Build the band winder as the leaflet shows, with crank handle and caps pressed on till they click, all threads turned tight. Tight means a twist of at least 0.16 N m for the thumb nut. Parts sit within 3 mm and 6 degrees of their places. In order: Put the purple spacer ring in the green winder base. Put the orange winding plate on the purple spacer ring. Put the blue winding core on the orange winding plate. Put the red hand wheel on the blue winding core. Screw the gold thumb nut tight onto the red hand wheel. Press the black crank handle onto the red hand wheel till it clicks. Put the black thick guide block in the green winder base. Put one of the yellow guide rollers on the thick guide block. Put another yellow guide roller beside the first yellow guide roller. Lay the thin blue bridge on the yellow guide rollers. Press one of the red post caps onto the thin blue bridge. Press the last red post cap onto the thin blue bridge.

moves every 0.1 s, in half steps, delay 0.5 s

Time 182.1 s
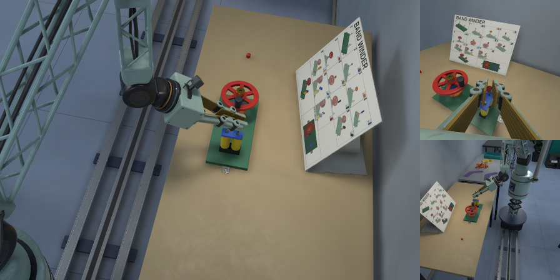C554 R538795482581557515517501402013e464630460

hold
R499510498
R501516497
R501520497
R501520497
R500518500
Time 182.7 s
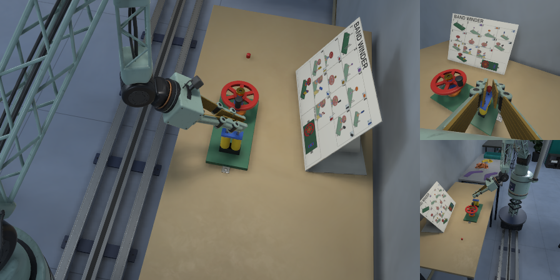C554 R538795482581557514517500401013e463629460

R500518500
R500516500499500503500
R500518500
R500522500
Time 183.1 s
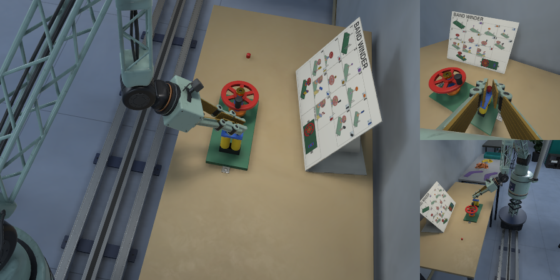C554 R538799481581557514517500401013e465633463

R499526498
R499524498
hold
R500518500
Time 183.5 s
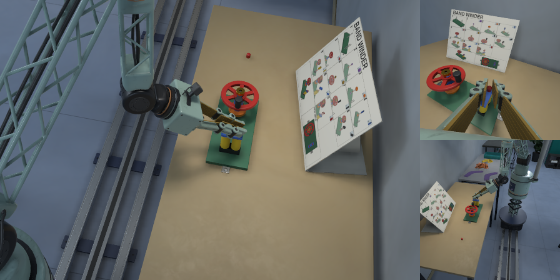C554 R538801481581557514517500401013e466635464

hold
hold
R499512498
R500508500
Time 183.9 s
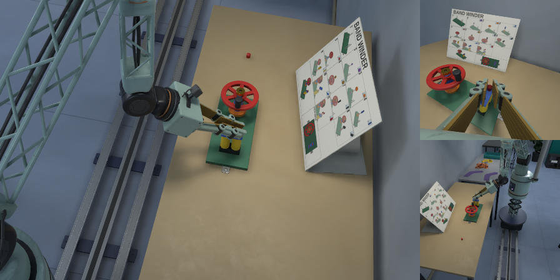C554 R538802481581556514517500401014e467637466

R499502498
R500498500
hold
hold
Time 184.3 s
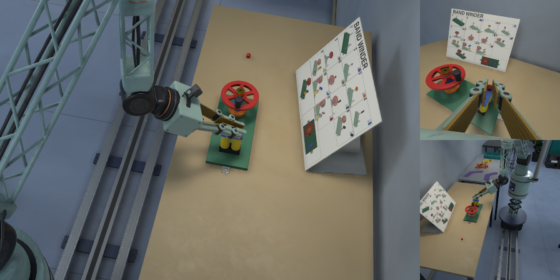C554 R538803481581557514517500401013e467637465

hold
R497498499500500500513
hold
hold
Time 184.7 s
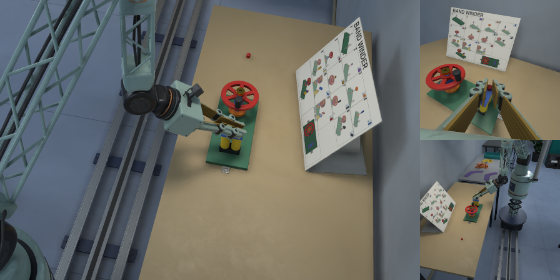C554 R538802481581558514517500401013e467636465

hold
hold
hold
R500486500500500500514
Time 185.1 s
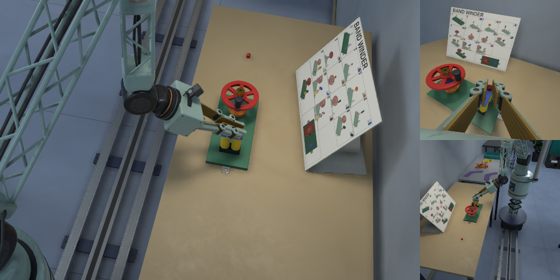C554 R538802481581558514517500401019e466636464

R502468504
R502446517
R503438539500498500500
R504444567500496500500
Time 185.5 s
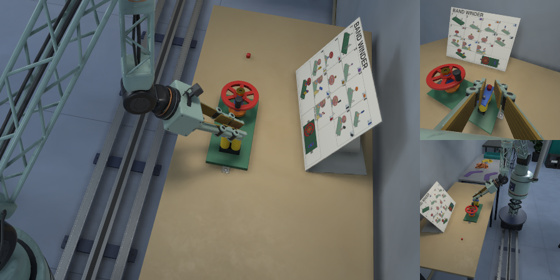C554 R538802481580558514517500401027e466635464

R508458590500496500500
R510476604500496500500
R508486607502494499500
R508494607502492499500
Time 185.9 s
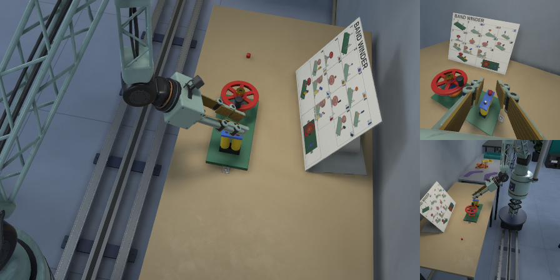C554 R538792485580558514517500402041e461627459

R508500607502492499500
R509508607502494499500
R509518607502492499500
R509526607502492499500
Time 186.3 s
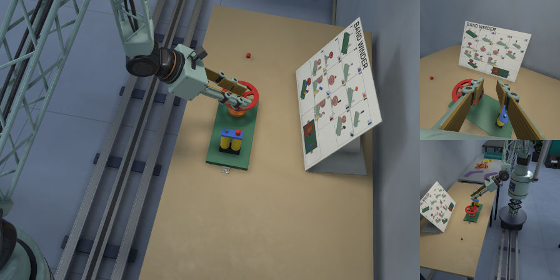C554 R540786506580558516520500402041e454625461

R510536602504492498500
R508546598504492498500
R508552594504492498500
R509556591502492499500
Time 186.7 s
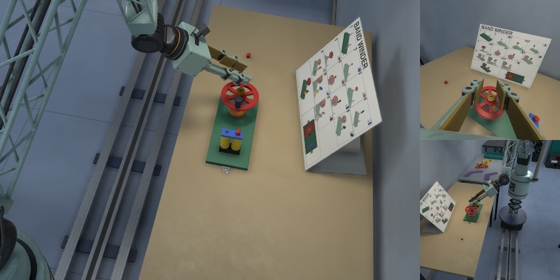C554 R541788529579558518523499403041e452631469

R509558591502490499500
R507558592
R509558591504492498500
R508558590504492498500
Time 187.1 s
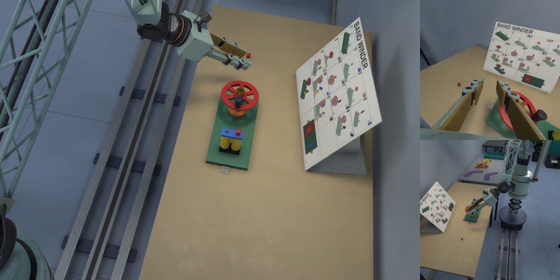C554 R543796550579558521526499403041e452644480

R508554581504492498500
R506540562504492498500
R504528540
R502514519
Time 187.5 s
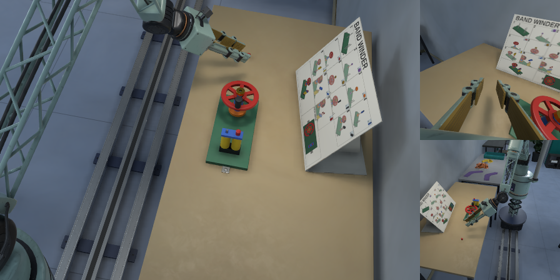C554 R544808570578558523529499404041e453661490

hold
R502500499
hold
R500502500500498500500
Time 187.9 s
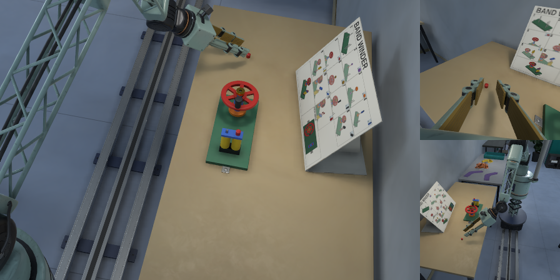C554 R545817584578558526532499405041e453673497

hold
hold
hold
R510508502
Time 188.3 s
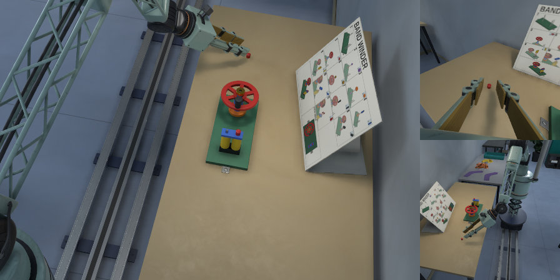C554 R545818585577557527533500406041e454674497

R521518506
R531532509
R535538512
R531534509
R521522507
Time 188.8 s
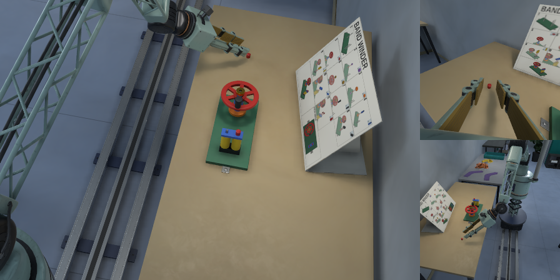C554 R545818585577557528534500406041e454674497

R508508503
R501504502
hold
hold
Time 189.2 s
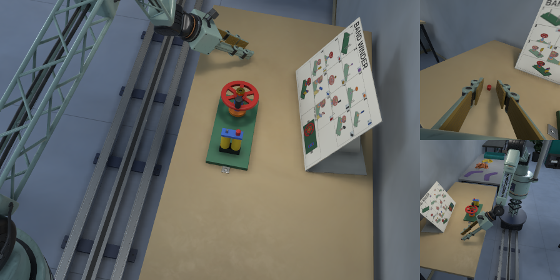C554 R551823587577558527533500406041e458681498

hold
hold
R500500500501500502460
hold
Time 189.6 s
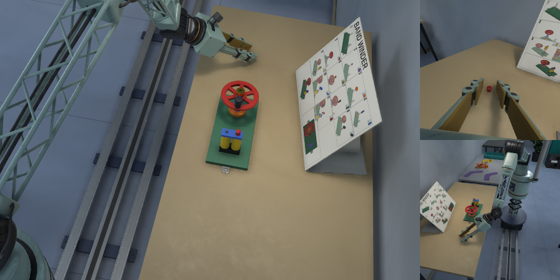C554 R554826588577557527534500406041e460684499

hold
hold
hold
hold
hold
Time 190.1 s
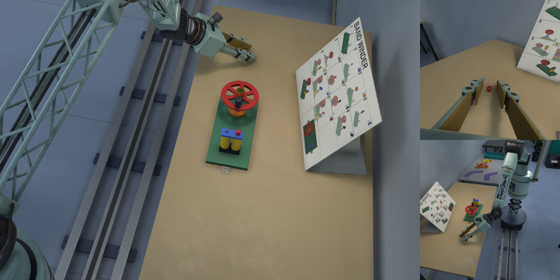C554 R554827588577558528534501406038e460684499

hold
R499484498
R498466492
R492450466498502501500
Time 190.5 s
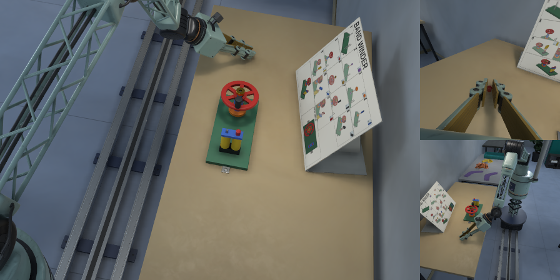C554 R554827588577558528534501406014e460684499

R487444437498504501500
R482438417500506500500
R481440411
R482442409496508502500
R482442409496510500500
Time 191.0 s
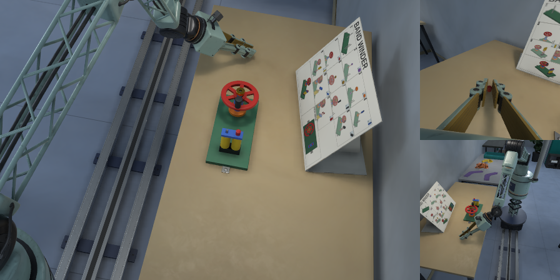C554 R553822586577557528534501406013e459677496

R481442407496510500500
R481442407
R483444406498508501500
R482448404498510501500
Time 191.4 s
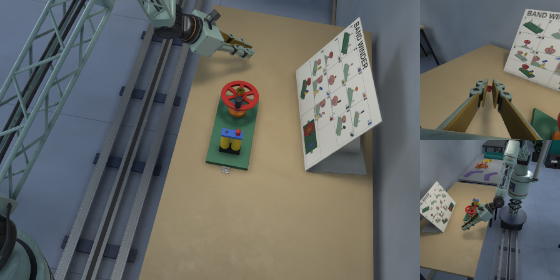C554 R549809569577557528533502406013e457659487

R481458400
R479466397496508500500
R478478395496510500500
R477488393
